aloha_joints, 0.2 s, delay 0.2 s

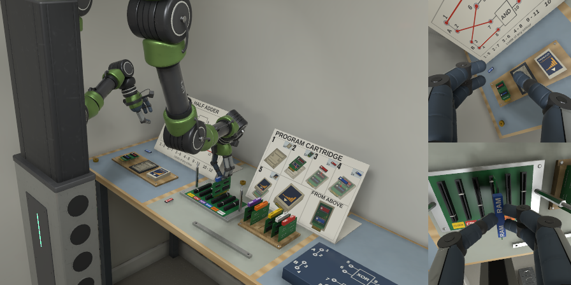R joints -16 14 70 33 -76 101, 531 -50 925, 0 -12 -99, -2 -99 12, 5, tips 0 -11 144, 12 11 146, -12 12 146. L joints 24 -12 120 23 -105 20, 465 328 1073, 65 13 -75, -50 -67 -56, 37, tips 0 28 146, 12 -26 147, -12 -26 147. Torso joints 839. Base. Camera -629 -1091 1754, 66 63 -41, 70 -71 5
[0.426, -0.201, 2.098, 0.396, -1.841, 0.341, 0.29, 0.000, 0.028, 0.146, 0.012, -0.026, 0.147, -0.012, -0.026, 0.147, -0.277, 0.249, 1.225, 0.569, -1.328, 1.768, 0.04, 0.000, -0.011, 0.144, 0.012, 0.011, 0.146, -0.012, 0.012, 0.146, 0.839, 0.000, 0.000, 0.000]

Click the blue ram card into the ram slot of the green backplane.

[0.426, -0.201, 2.097, 0.396, -1.841, 0.341, 0.29, 0.000, 0.028, 0.145, 0.012, -0.026, 0.146, -0.012, -0.026, 0.146, -0.273, 0.255, 1.193, 0.587, -1.304, 1.746, 0.00, 0.000, 0.020, 0.125, 0.012, -0.016, 0.131, -0.012, -0.017, 0.130, 0.839, 0.000, 0.000, 0.000]
